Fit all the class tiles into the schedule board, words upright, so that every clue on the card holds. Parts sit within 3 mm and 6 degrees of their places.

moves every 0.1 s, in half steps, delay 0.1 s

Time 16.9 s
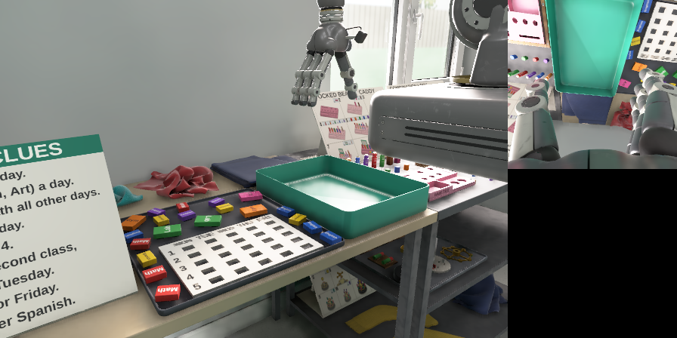C518 R550522486500600500418500443152t500408676i530590678m500590678r470590678e566395408

hold
B495500500
B482500500
B467500500
B461500500
B465500500
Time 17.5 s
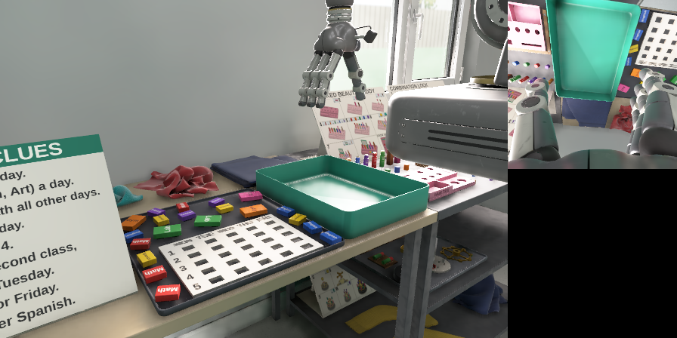C518 R555522478500600500418500443152t500408676i530590678m500590678r470590678e571395402

B479500500
hold
hold
hold
hold
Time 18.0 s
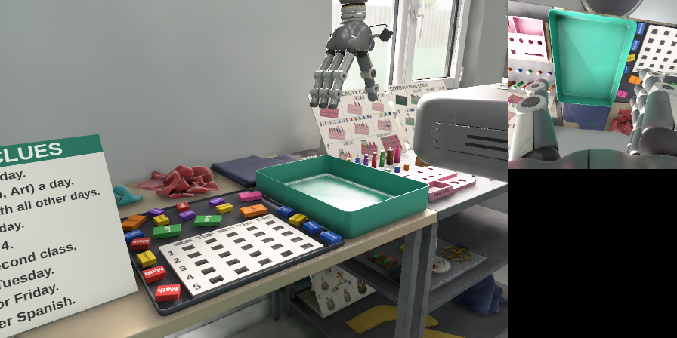C518 R559523472500600500418500443152t500408676i530590678m500590678r470590678e576395393

hold
hold
hold
Ri500506497r500506497
Ri500517492r500517492
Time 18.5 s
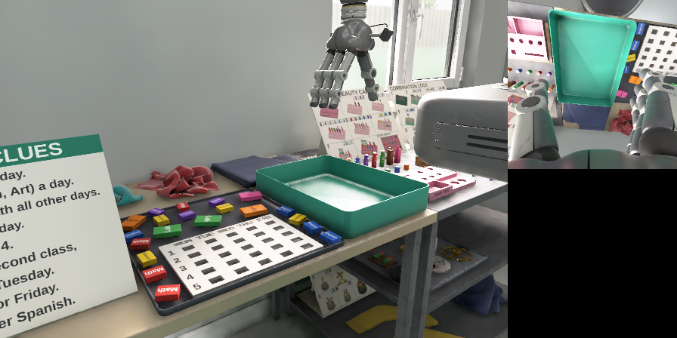C518 R560522472500600500418500443152t500408676i530590678m500590678r470590678e576395393

Ri500522488r500522488
Ri500522487r500522487
Ri500517488r500517488
Ri500513490r500513490
hold
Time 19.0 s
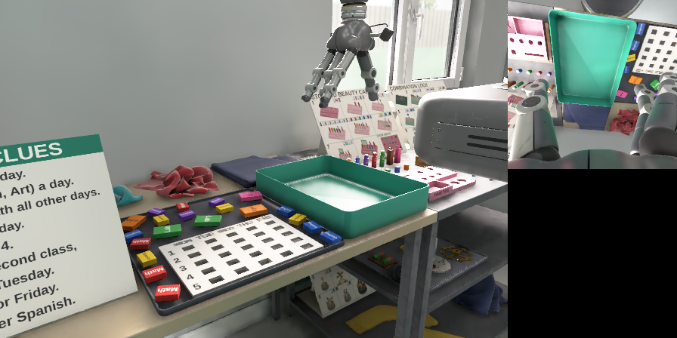C518 R560522472500600500418500443152t500407676i530619662m500590678r470619662e576395393

Ri500504496r500504496
R498500499t500504500m500496500
R488502499t500512500m500488500
R474504495
R447510490t500510499m500490499
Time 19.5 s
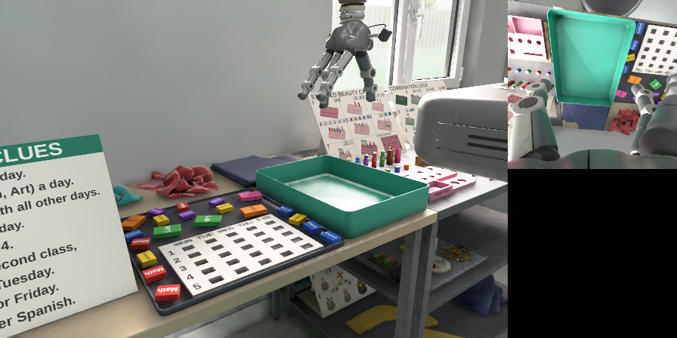C518 R558523472500600500418500443143t500415677i530624657m500582679r470624657e576395393

R422514486t500508499m500490499
R401518482499500502500t500507500m500489500
R386522478t500507500m500488500
R379522478t500507500m500488500
R377522477t500507500m500488500
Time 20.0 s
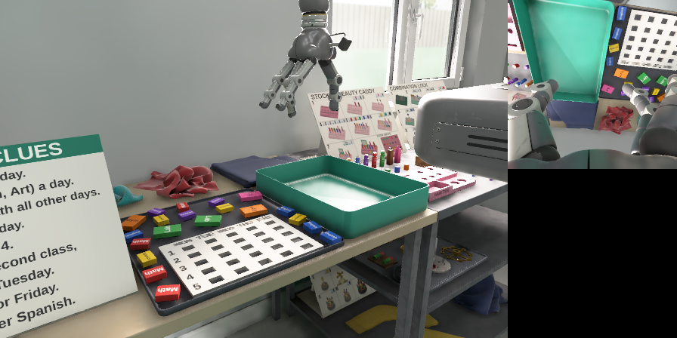C518 R533527467499600499418499443115t500427676i530624657m500565678r470624657e568398395

R377522477t500508500m500488500
R379522478500500503500t500508500m500488500e439530504
R377522477t500509500m500488500e438534503
R378522475499500502500t500509500m500488500e438538506
R380522476t500510499m500488500e438542506
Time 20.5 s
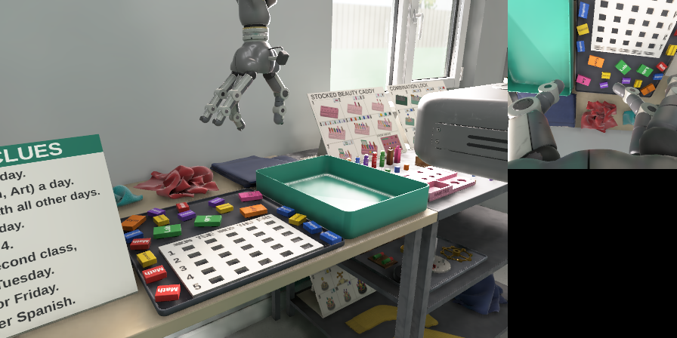C518 R498533460499600499418499443086t500437676i530624657m500547678r470624657e551407397

R379522478499500504500t500510500m500488500e439546504
R377522480t500510500m500488500
R379522478t500511500m500489500
R379522478t500512500m500495500
R380522479500500503500t500512500m500496500
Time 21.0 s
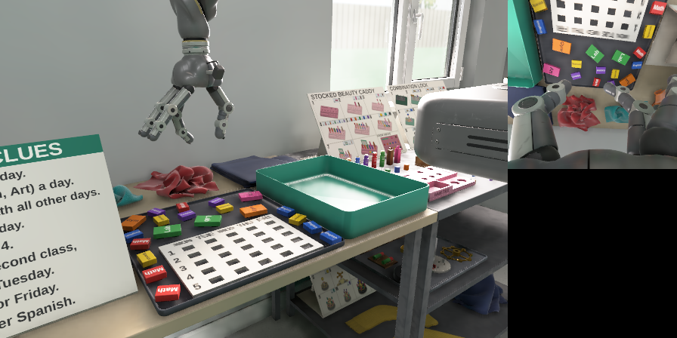C518 R465540454498600498418498443055t500451676i530624657m500530678r470624657e533421399

R396518481t500512500
R415516486t500512500m500498500
R442510491t500504500
R465506496500500503500t500505498i500498502m500490497r500498502
R486500499t500504500i500501500m500499500r500501500
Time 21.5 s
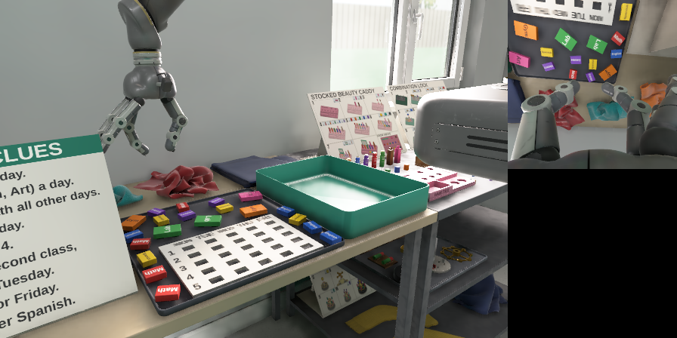C518 R441544450498600498417497444038t500465676i530624657m500527678r470624657e519439399

R497500500t500505500
hold
Rt500504499i500498502m500494498r500498502
Rt500502500i500499501m500501500r500499501
R502506501e498506496
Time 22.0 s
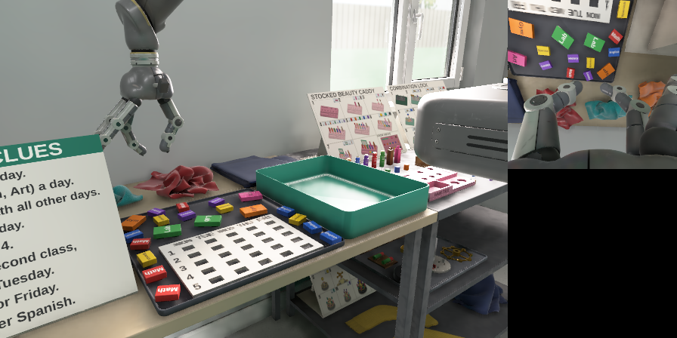C518 R440544449497600498417496444028t500471675i530625657m500523677r470625657e519440399

R500518500e498518496
R500534500e498532499
R500544500e499540502
R502548501e499544502
R502544501e500542500
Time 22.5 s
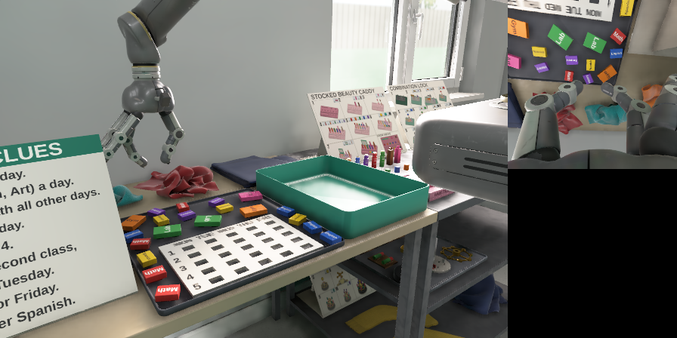C518 R440552449497600498418496444031t500471676i530624658m500526678r470624658e518446399

R500542500e500540500
R500536500e500538500
R500536500e500538500
R500538500e500538500
R500536500e500536500
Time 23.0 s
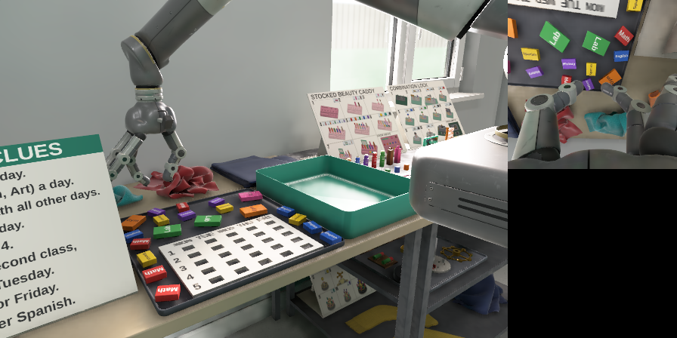C518 R440564450497600498418496444031t500471676i530624658m500526678r470624658e518458399

R500536500e500536500
R500534500e500536500
R500536500e500536500
R500534500e500534500
R500532500e501534498
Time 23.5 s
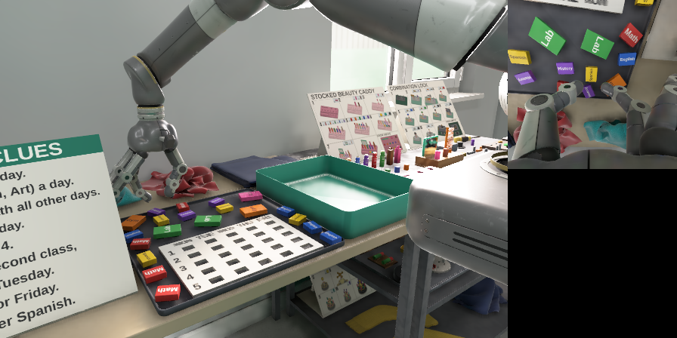C518 R440574450497600498417496444031t500471676i530624658m500526678r470624658e518468399

R500530500e503534500
R500522500e504528498
Re502514497
hold
hold
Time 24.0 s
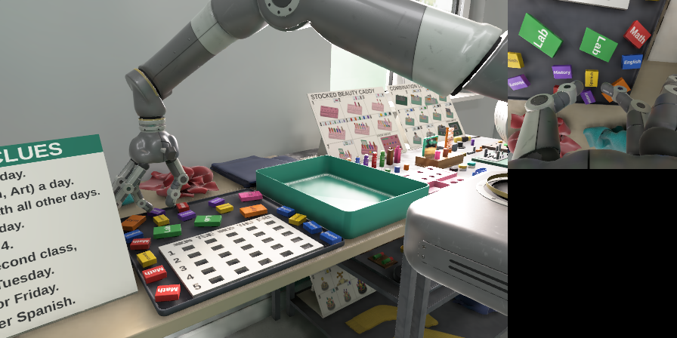C518 R440579450497600498417496444031t500471676i530624658m500526678r470624658e518475399

hold
hold
R501528498499500502500
R500554500
R500548500
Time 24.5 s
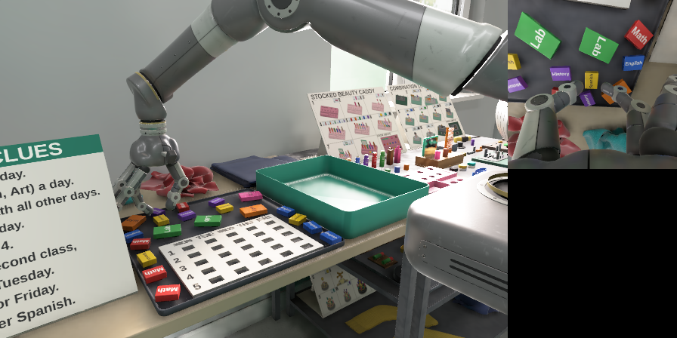C518 R440583449497600497417496444031t500471676i530624658m500526678r470624658e518476399

R500522500t500504500m500497500r500501499
R501506498t500505500m500496500
R500504500m500496500
Rt500501500m500496500r500501499
Rt500502499m500497499r500500499
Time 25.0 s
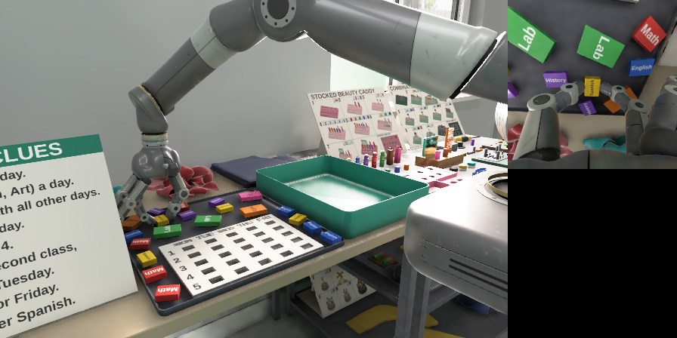C518 R440588449496600497418496444025t500475676i530624658m500523678r470624658e517479400

Ri500497503m500497499r500497502
Rt500504499i500495504m500496499r500496503
R500496500i500494505r500498501
R500476500r500501499
R504454498i500495504r500503498
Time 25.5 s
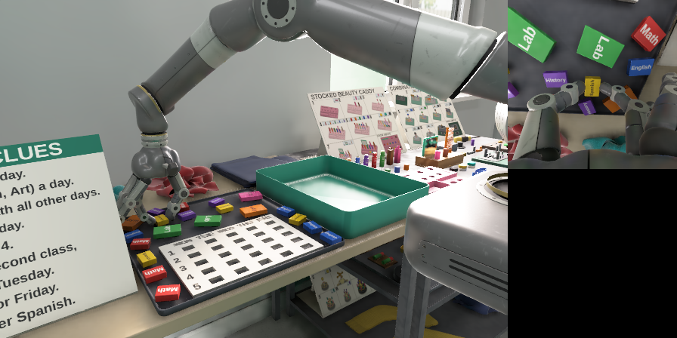C518 R440588449496600497417496444025t500475676i530619662m500523678r470614666e517479400

R516452489502492501500
R530464477500480503500
R549480462498466503500
R567492448498454503500
R584498436498444506500
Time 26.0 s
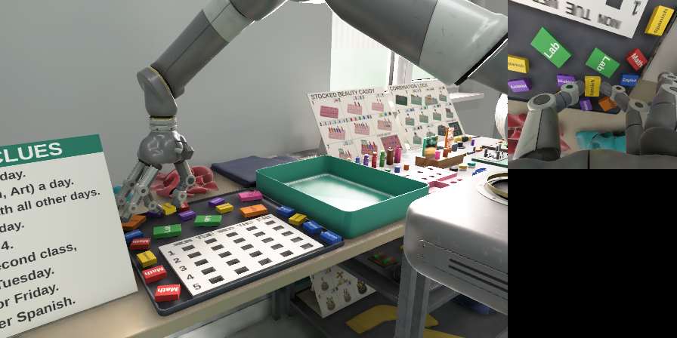C518 R448579443494600496430493429024t500475676i530615665m500523678r470616664e524466397

R593500427497436508500e570424488
R597500425495434506500
R596500427495434504500
R594500429495434504500
R596500427492436504500
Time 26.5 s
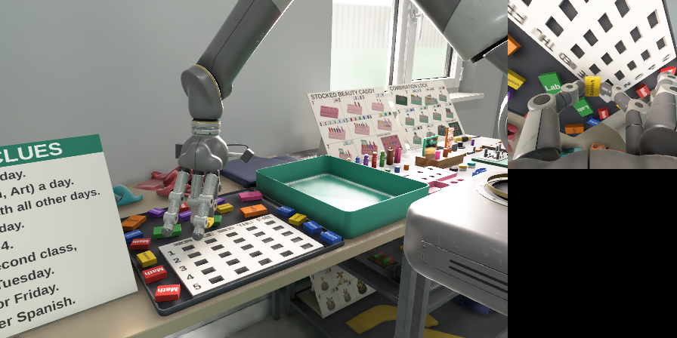C518 R474579423492599490485489402024t500475676i530615665m500523678r470617664e543446395

R594498426490436503500
R592500429492436501500
R580502438492444501500
R566504447493454500500
R545504464494468498500
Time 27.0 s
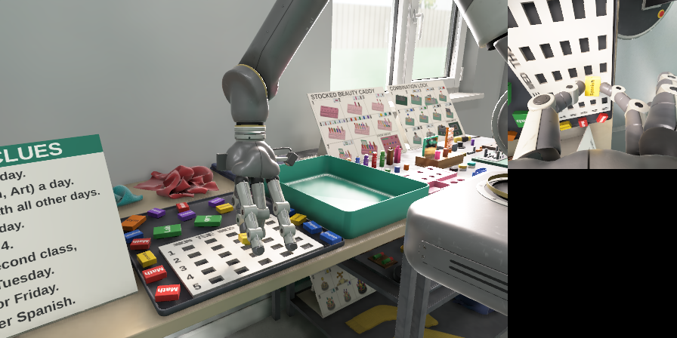C518 R498579404497598481541484410024t500475676i530615665m500523678r470617664e559437394

R527504478496480499500
R512504491
hold
Ri500499501m500495498
R499500502498500499500
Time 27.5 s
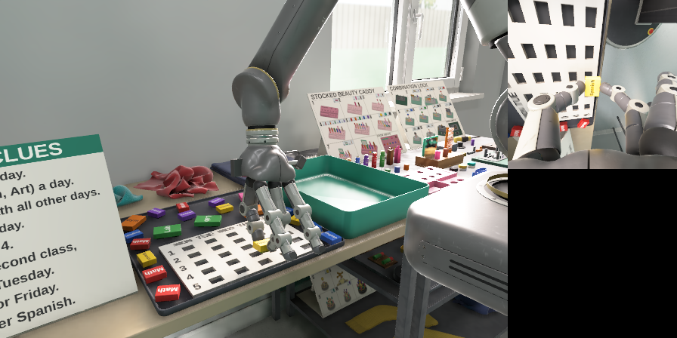C518 R503580400500598479552482417024t500475676i530615665m500523678r470617664e562435393

Ri500500499
Ri500502498
R500502500
R502516501501500498500e495508514
R500528503e489516527
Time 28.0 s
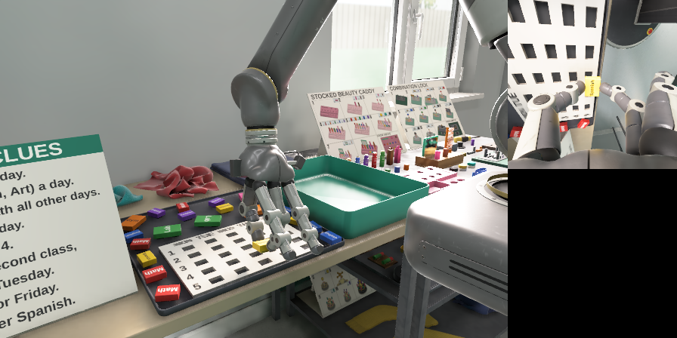C518 R503580400500598478552481417024t500475676i530611668m500523678r470617664e561436394

R500526503500498500500e492514527
R499518502e497510520
R500510500e501508516
R502504501e504504511
R502502504501500498500e499502504
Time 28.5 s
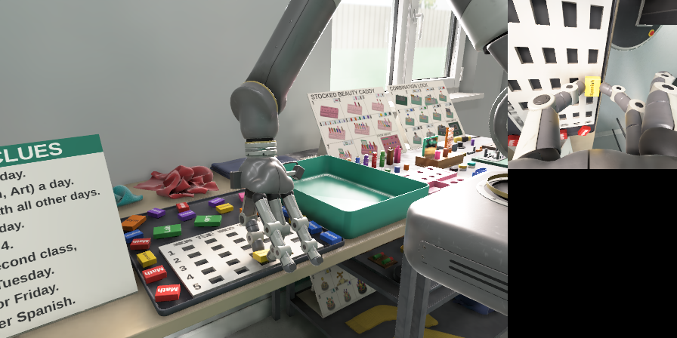C518 R503586400501598479553481417024t500475676i530611668m500523678r470617664e560439400

R500502503505500496500t500502500i500504497m500496499e494500495
R500502497517500498500t500501500i500502499m500499500e489490469
R500502493524498501500t500499500i500501500m500501500
R500500493517498501500t500498500m500502500
R500498497t500498500
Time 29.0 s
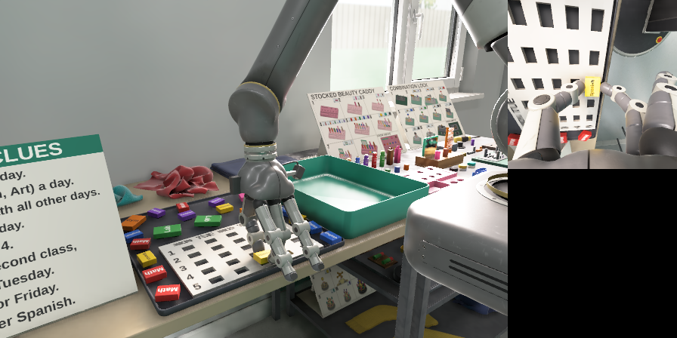C518 R503586400502600491554491416026t500474676i530613667m500524678r470617664e558437395

hold
Rt500498500i500505496r500503498
Ri500507494m500501500r500505495
Ri500510492r500506495
R500498500r500506495
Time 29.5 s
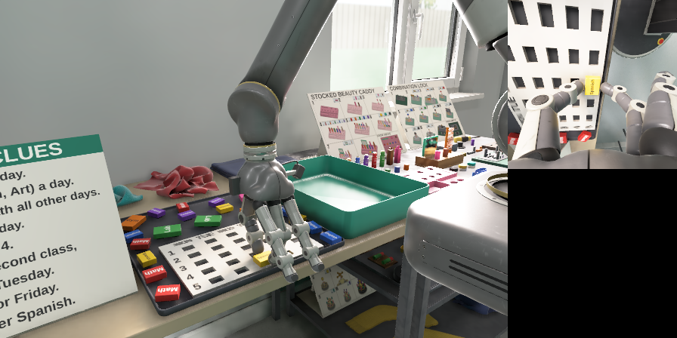C518 R503586400503600492553491416030t500472676i530613667m500526678r470619662e558437393

R500486500i500507494
R497474500502502501500t500496500i500505496m500504500
R486472509502506501500t500488500i500505496m500512500r500501499
R471480518499510502500t500483500m500517500
R447490533499514502500i500504496
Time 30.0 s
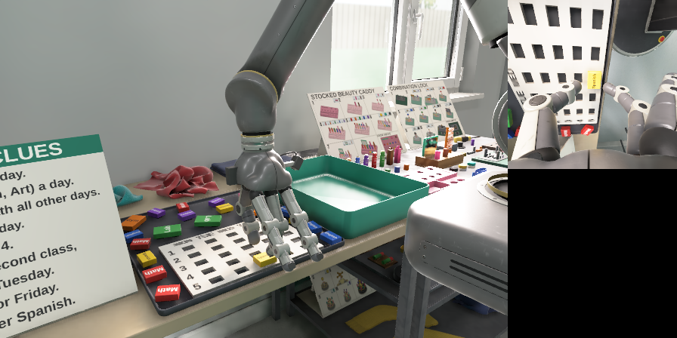C518 R501581401501600492551493414044t500466676i530621660m500533678r470624658e560435391

R428498546499520502500
R412500553500526503500i500502498
R401500558501528506500
R398500561501530506500e447542523
R398500561501530506500e445546519
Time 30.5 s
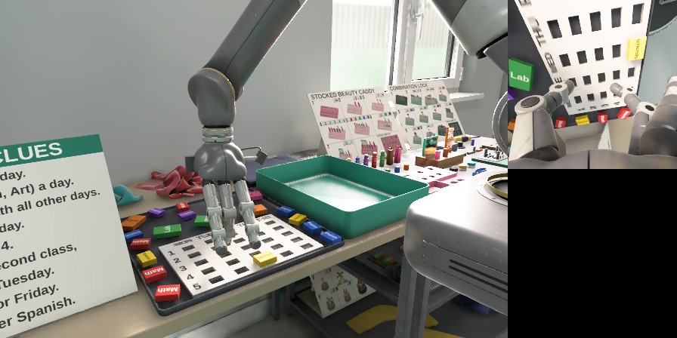C518 R478580415497600491531493405065t500455676i530625657m500543678r470623658e551443398

R398500561502530507500
R397500563504530505500
R397500563504528505500
R397502560502528507500
R398500561502530507500
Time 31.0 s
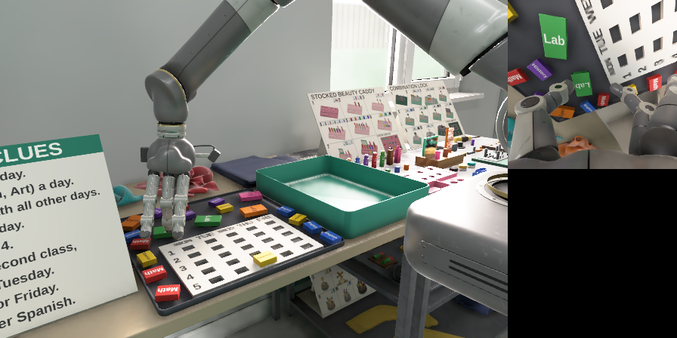C518 R450580432492599494503494400065t500455676i530625657m500543678r470623658e535458404

R401500561504530505500
R412502553504526505500
R426504542504520505500
R450504532504514505500
R469504517502508504500
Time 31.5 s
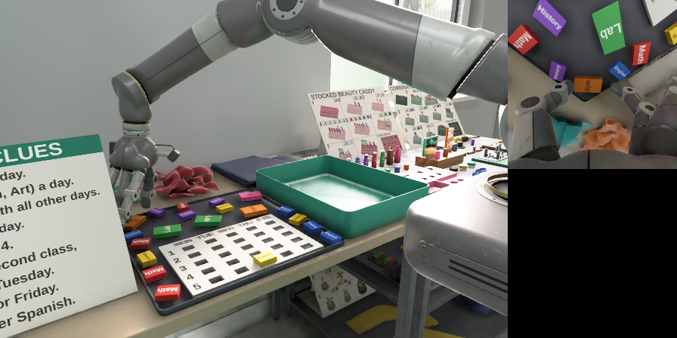C518 R426581446488599498479495402065t500455676i530625657m500543678r470623658e520480406

R486502509503504502500
hold
hold
hold
R500518500
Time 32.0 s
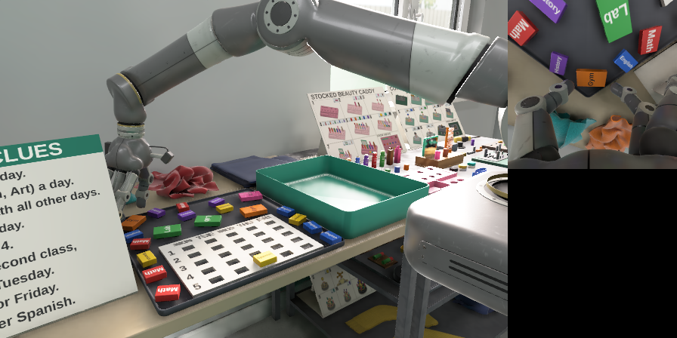C518 R423581447486599499477496403065t500455676i530625657m500543678r470623658e518485406

R500538500
R500536500
R500520500t500504500m500496500
R500506500499500502500t500505500m500495500
R500502500t500505500m500495500
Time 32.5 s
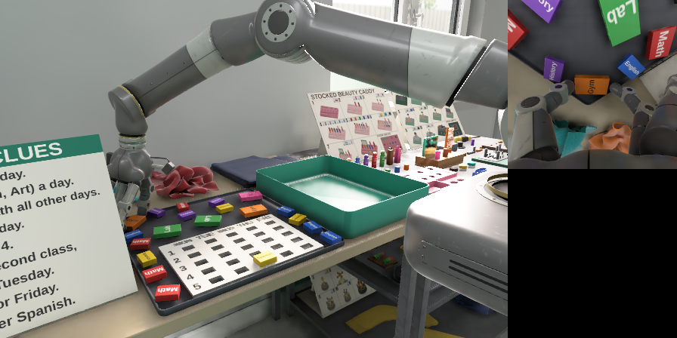C518 R423588447486599499477496403063t500456676i530625657m500542678r470623658e517488407

R500502500t500505500m500495500
Rt500502499i500498501m500496499r500501499
Rt500503499i500494505m500495499r500498502
Ri500493506r500496503
R500496500r500496504
R500474500i500494505r500497503
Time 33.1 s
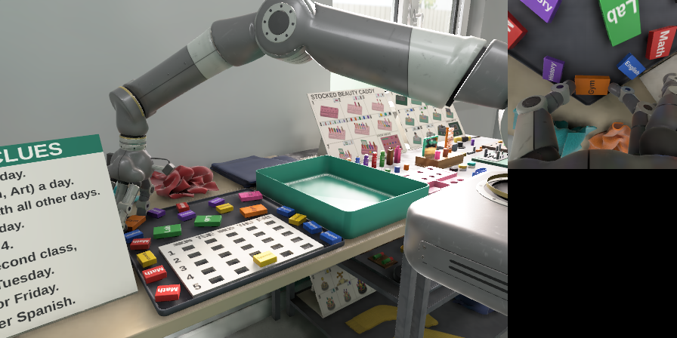C518 R423588447486599499477496403058t500458676i530619661m500539678r470619662e517488407

R504450498500498500500i500493505
R516446489500490500500
R531460479498478499500
R551478463495464496500
R571492446494454495500
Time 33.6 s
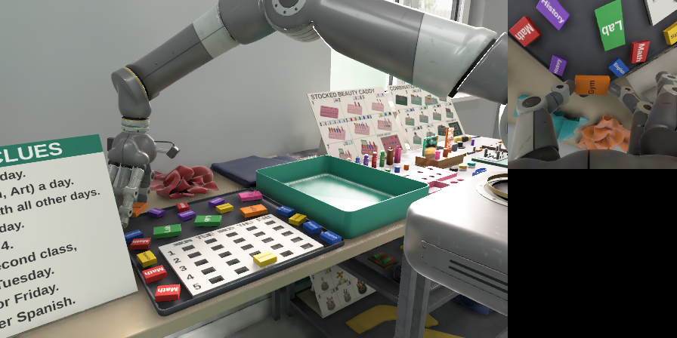C518 R428578444486599497489495401058t500458676i530612667m500539678r470616665e521479407

R585498434494448495500e548428496
R596498427494446495500i500499501r500501499
R598500424495446494500
R601500423494450491500
R599500422494462491500
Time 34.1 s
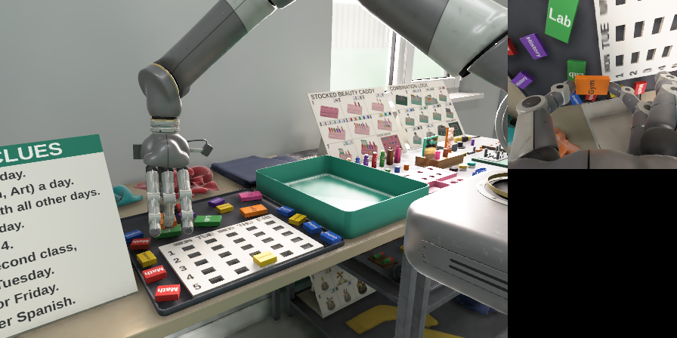C518 R453577425495599488537491408058t500458676i530611667m500539678r470614666e535459406

R599500422494474491500
R598498424494486491500
R597500425494496491500
R585502434496500492500e534462465
R571502446496500492500
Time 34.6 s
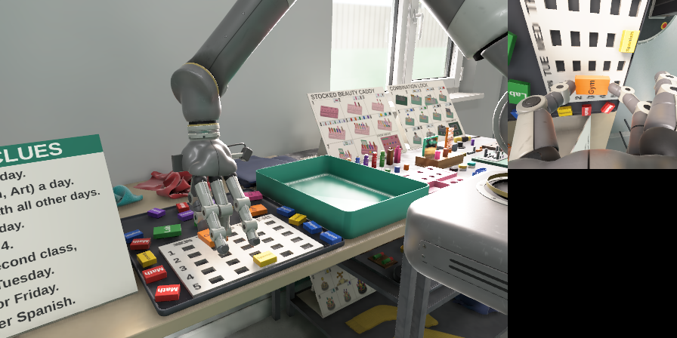C518 R480577404503599484551485415058t500458676i530611668m500539678r470613667e548445400

R549504462
R530504477498500496500
R513504490
hold
hold
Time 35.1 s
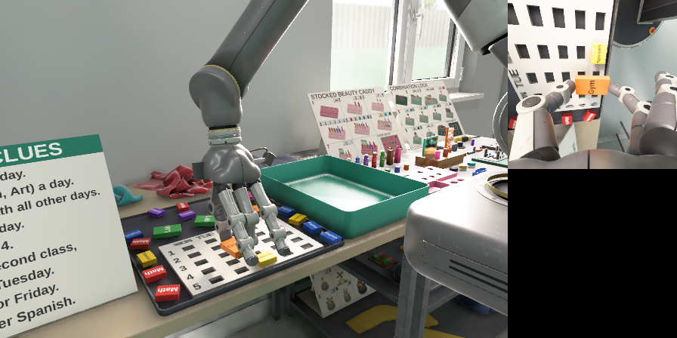C518 R489578397506598483551482416058t500458676i530611668m500539678r470613667e553440395

hold
R500516503498500499500
R500532503
R499530502
R500518500
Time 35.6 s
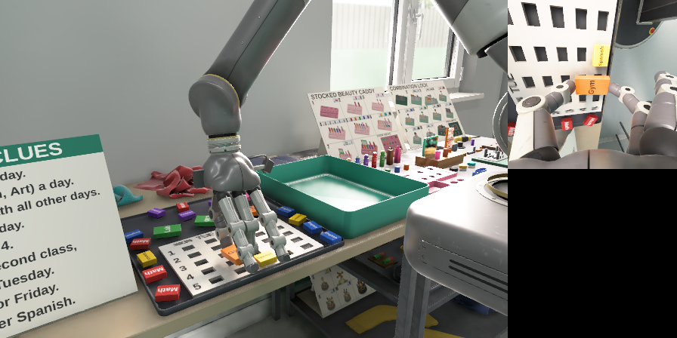C518 R489583397507598482551481416058t500458676i530611668m500539678r470613667e551442397

R500510500
R499504502
R496500502
R497500500499500504500t500502500m500497500r500503498
R502504497505500514500t500501500m500499500r500501499
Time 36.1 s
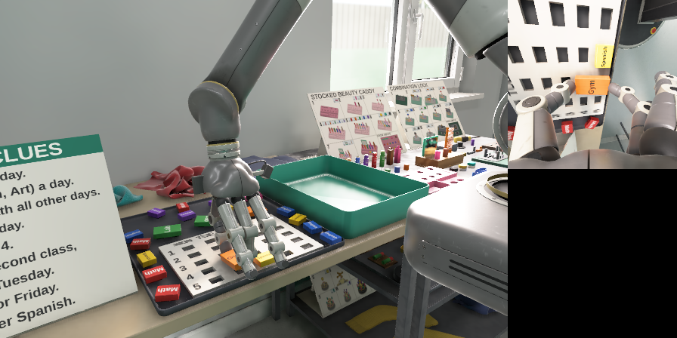C518 R489585397507598482551481416058t500458676i530611668m500540678r470613667e549443398

R508506496511500521500t500499500m500501500r500499500
R508502496508502516500t500497500m500502500r500499501
Rt500497500
Ri500503498r500503498
Ri500508494r500506495
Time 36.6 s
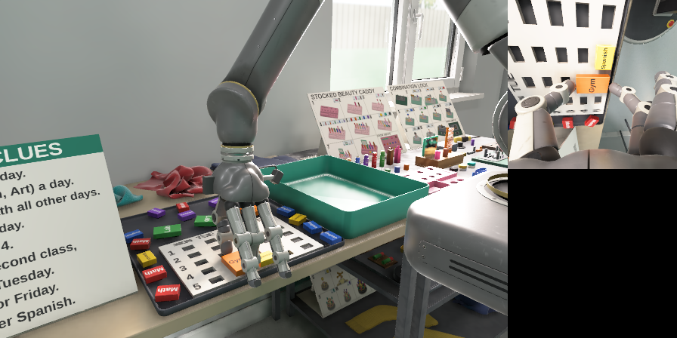C518 R490586397496599487552491415063t500456676i530611668m500542678r470614666e553440396

Ri500510492m500501500r500508493
Ri500509492r500508493
R500498500i500507495r500506495
R500486500
R496476499t500504500i500503498m500496500r500502498
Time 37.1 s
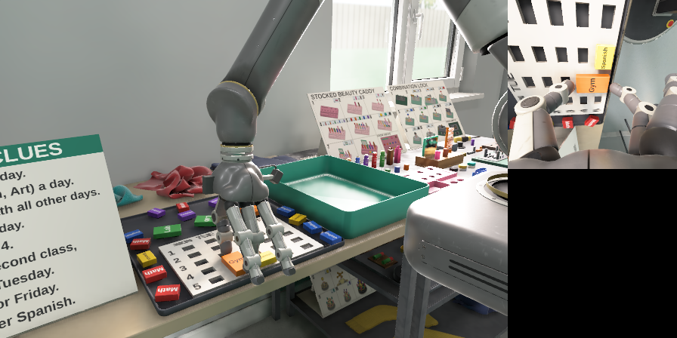C518 R490585397496599487552491415064t500455676i530623658m500543678r470624658e554440396

R471474495503500500500t500512500m500488500
R442480491505500496500t500512500m500488500
R411490488506500495500t500512500m500488500
R391498485506500495500t500503499i500499501m500496499r500499501
R387502484509502494500t500504499i500496503m500495499r500494505
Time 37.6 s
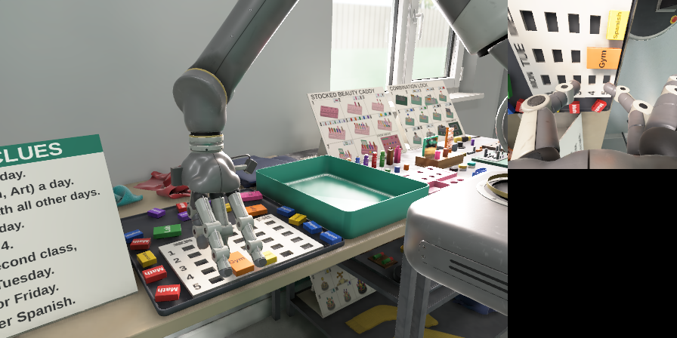C518 R475580395498600490552493415039t500467676i530625657m500529678r470625657e549441393

R391504482509502494500t500501500i500499500m500499500r500500501e421548472
R415504486507500498500t500503500i500499501m500496500r500497502
R444506490506500499500i500503497m500499501r500503497
R474502498i500501500m500497500r500501499
Rt500502500i500497503m500496499r500497503
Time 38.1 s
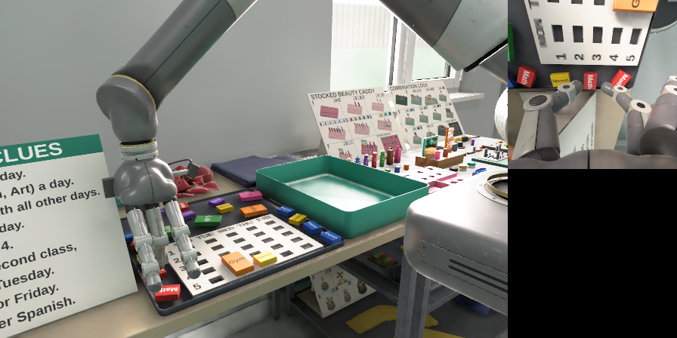C518 R452581391503600496550495414033t500470675i530624658m500526678r470622658e530453388

Ri500503497m500501500r500502499
Ri500502498
R500504500i500503497
R500520500
R501536498
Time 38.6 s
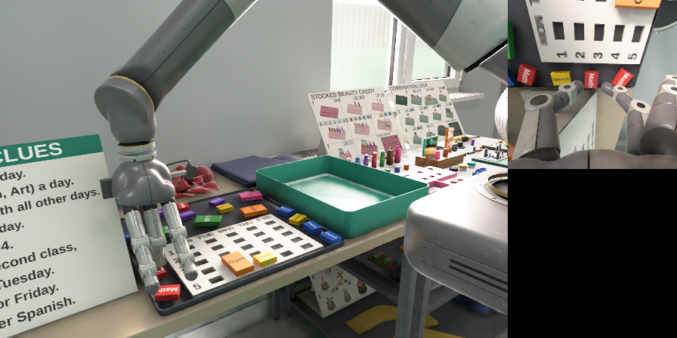C518 R452582391502600496551496414031t500472675i530622659m500526678r470625657e530454388

R501534498
R500520500t500503500i500503498m500496500
R502508501t500504500m500495500
R502504501
R500502500t500504500m500495500
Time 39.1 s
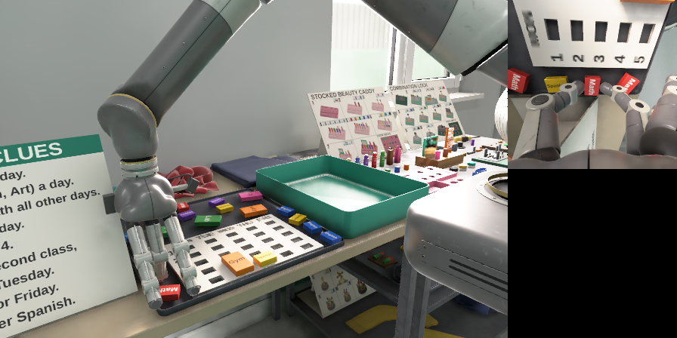C518 R452588391502600496550496414026t500474675i530624658m500523678r470625657e527457389

Rt500501500i500500501m500497499r500499501
Ri500495505m500496498r500496503
Rt500501499i500493506r500495505
R500496500t500503499i500494505m500495499r500495504
R500476500r500493506
R502454504500504500500
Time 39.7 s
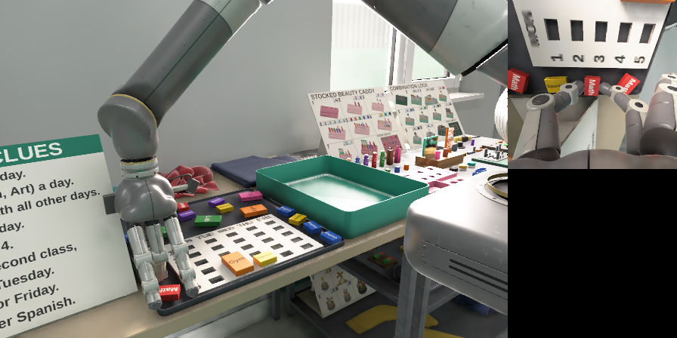C518 R452588391502600496550496414025t500474676i530616664m500522677r470620661e527457389

R509450517500516500500i500502498
R519462535497530500500i500502498r500500499
R534480558497550500500
R546494578496572502500
R552498590496588502500
